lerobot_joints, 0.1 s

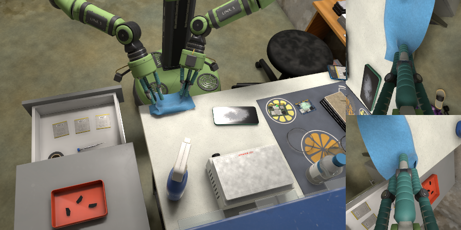R joints 55 78 -67 127 50 -48 -49, 505 -258 292, 66 23 -71, 67 24 70, 25. L joints 105 -4 -120 101 44 -53 73, 496 -153 281, 62 -36 -70, -74 -58 -35, 6. Torso joints 561. Camera 1010 -369 1051, -48 17 -86, 25 97 5
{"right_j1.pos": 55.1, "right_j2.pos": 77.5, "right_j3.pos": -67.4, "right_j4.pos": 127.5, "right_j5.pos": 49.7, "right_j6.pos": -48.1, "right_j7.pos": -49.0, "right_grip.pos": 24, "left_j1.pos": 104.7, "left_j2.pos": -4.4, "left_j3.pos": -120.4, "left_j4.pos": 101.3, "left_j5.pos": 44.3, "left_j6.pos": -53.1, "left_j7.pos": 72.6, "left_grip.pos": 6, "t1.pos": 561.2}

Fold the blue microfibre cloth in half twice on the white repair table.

{"right_j1.pos": 54.7, "right_j2.pos": 78.6, "right_j3.pos": -67.4, "right_j4.pos": 128.2, "right_j5.pos": 49.5, "right_j6.pos": -47.2, "right_j7.pos": -48.8, "right_grip.pos": 15, "left_j1.pos": 104.7, "left_j2.pos": -4.4, "left_j3.pos": -120.4, "left_j4.pos": 101.3, "left_j5.pos": 44.3, "left_j6.pos": -53.0, "left_j7.pos": 72.6, "left_grip.pos": 0, "t1.pos": 561.1}
